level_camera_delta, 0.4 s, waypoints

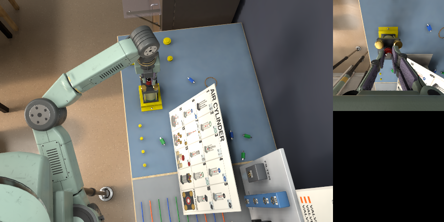R -46 928 449, 1 100 0, 99 0 13, 19. Base. Camera 1938, 2 95 33, 100 -2 0

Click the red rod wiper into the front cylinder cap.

R482469498499500500541 B500500500
